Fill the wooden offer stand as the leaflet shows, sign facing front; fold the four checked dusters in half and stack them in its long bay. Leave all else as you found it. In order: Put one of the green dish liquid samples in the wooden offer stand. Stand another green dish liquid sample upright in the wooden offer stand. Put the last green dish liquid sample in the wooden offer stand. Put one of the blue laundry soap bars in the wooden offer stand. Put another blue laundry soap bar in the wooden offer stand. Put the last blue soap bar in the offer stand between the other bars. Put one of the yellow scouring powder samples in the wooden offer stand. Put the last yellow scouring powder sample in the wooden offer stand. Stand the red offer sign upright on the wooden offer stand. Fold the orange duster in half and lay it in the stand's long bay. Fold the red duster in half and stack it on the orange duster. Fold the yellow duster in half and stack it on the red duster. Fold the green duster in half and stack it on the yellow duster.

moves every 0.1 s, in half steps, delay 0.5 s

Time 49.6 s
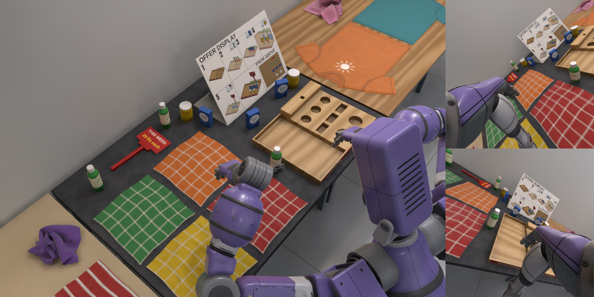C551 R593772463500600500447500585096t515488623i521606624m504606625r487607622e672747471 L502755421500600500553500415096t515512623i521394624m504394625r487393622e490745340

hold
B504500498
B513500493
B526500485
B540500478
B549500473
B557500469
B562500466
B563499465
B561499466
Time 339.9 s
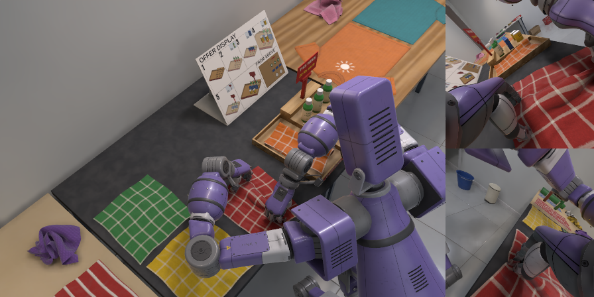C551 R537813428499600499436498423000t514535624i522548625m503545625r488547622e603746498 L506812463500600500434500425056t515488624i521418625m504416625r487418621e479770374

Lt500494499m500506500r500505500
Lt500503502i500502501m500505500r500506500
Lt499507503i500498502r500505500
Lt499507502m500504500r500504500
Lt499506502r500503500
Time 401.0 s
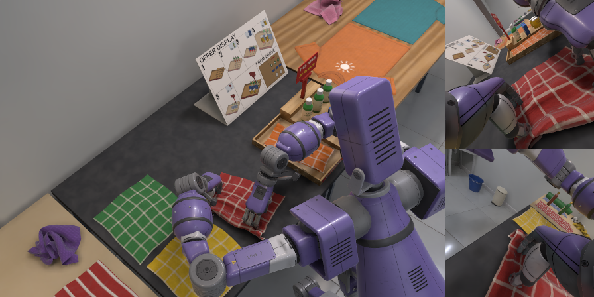C551 R522812429499600499447499415048t515515625i521578625m504579625r488579622e593763493 L482812450501600501454501411043t515482624i521424625m504423625r488423622e483763358

hold
Rt501503500i500497500m500497500r500497500 Lt500498500i500502500m500502500r500503500
Rt501509500i500492500m500492500r500492500 Lt500492500i500508500m500508500r500509500
Rt501512500i500488500m500488500r500488500 Lt500489500i500511500m500511500r500512500
Rt501505500i500492500m500491500r500493500 Lt500498500i500502500m500501500r500504500
Rt501512498i500497499m500498499r500496500 Lt501489498i500503499m500501499r500503500
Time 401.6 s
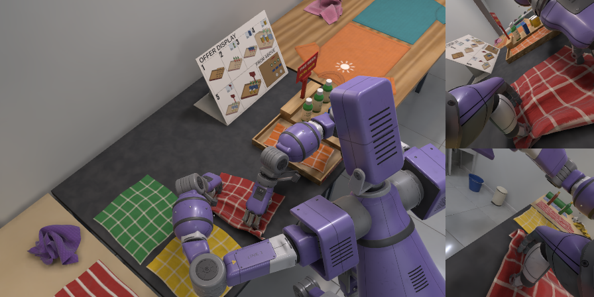C551 R522813429499600499447499415049t514514624i521579625m504579625r488579622e593764493 L482812450500600501454501411044t515482624i521424625m504423625r487422622e483764358

R498508500t502522496i500493498m500497498r500497500 Lt502480495i500508498m500503499r500502500
Rt503529493i500490497m501495498 Lt502474493i499512497m501507498
hold
Rt502518495i500493498m500495499r500496500 L498504498t501490497i500508498m500505499r500503500
Ri500494499m500495500r500496500 Li500506499m500504500r500504500
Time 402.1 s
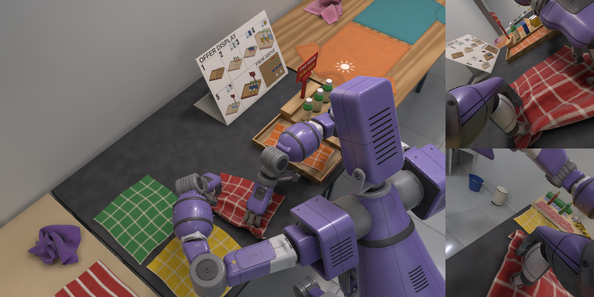C551 R522812429499600499447499415038t514515625i521568625m504570626r488569622e593764493 L482812450500600501454500411033t515479625i521432625m504431625r487433622e483763358

Rt500506499r500496500 Lt500497500
Ri500495499m500495500r500496500 Lt500496500i500506499m500504500r500504500
Rt500501501i500497500r500496500 Lt500498500i500505499
Rt499497502i500498501m500497501r500496500 Lt499501501i500504499r500503500
Rt499495503i500499501m500499501r500496500 Lt499504502i500502500m500502500r500503500
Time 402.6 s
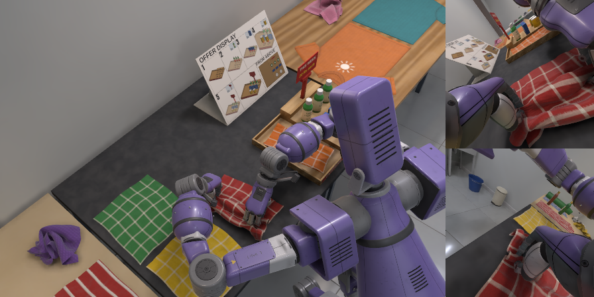C551 R521813429499600499447499415005t517542619i521559623m504564623r488564622e593764493 L482813450501600501454501411002t517455618i521441623m504436623r488436622e483764358

Rt499495502 Lt499506503i500501501
Rm500499500r500497500 Lt499507503i500500501m500500501
Rt500497501r500497500 Lm500500501r500502500
Rt500496502i500501501
Rm500500501 Lr500502500
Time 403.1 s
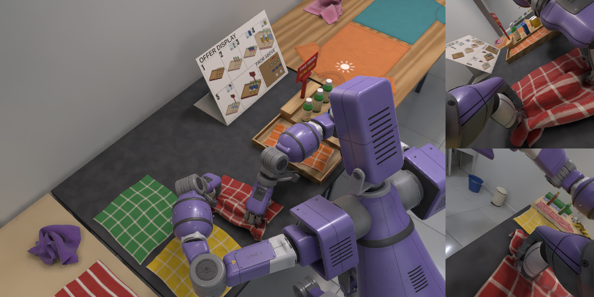C551 R521813428499600498447498415001t516542621i521557624m504560624r488559622e593764493 L482813450501600502454502411001t517456620i521441624m504438624r487440622e483764357

Rt500496501 Lm500501500
R502502502t500494501i500504501m500502501r500503500 Lt500494498i500504499m500503499
R500500502t500490501i500508501m500506500r500510500 Lt501487495i500508497m500505498
R498496500t500489501i500511500m500508500r500512500 Lt502483493i500510496m500506498
R497492495t500490501i500510500m500508500r500511500e496484497
R495494493502500498500i500506500m500504500e493484494 Li499509497
